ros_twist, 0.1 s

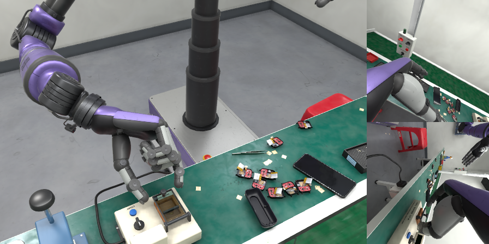R 737 -560 81, 81 0 -59, 0 100 0, 44, tips 27 33 218, 27 131 219, 11 76 130, -17 70 116, -37 68 105. L 661 93 367, 29 -77 -56, -83 -49 25, 168, tips 26 18 216, 37 -182 218, 7 -183 219, -22 -184 213, -49 -181 180. Camera 1243 -757 767, -67 35 -66, 47 89 0

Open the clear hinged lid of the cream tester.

right_twist: {linear: {x: 0.028, y: 0.000, z: -0.040}, angular: {x: 0.00, y: 0.00, z: 0.00}}
right_gripper: {position: 0.044}
right_thumb: {thumb_x: 0.000, thumb_y: 0.000, thumb_z: 0.000}
right_index: {index_x: 0.000, index_y: 0.000, index_z: 0.000}
right_middle: {middle_x: 0.000, middle_y: 0.000, middle_z: 0.000}
right_ring: {ring_x: 0.000, ring_y: 0.000, ring_z: 0.000}
right_little: {little_x: 0.000, little_y: 0.000, little_z: 0.000}
left_twist: {linear: {x: 0.000, y: 0.000, z: 0.000}, angular: {x: 0.00, y: 0.00, z: 0.00}}
left_gripper: {position: 0.168}
left_thumb: {thumb_x: 0.000, thumb_y: 0.000, thumb_z: 0.000}
left_index: {index_x: 0.000, index_y: 0.000, index_z: 0.000}
left_middle: {middle_x: 0.000, middle_y: 0.000, middle_z: 0.000}
left_ring: {ring_x: 0.000, ring_y: 0.000, ring_z: 0.000}
left_little: {little_x: 0.000, little_y: 0.000, little_z: 0.000}
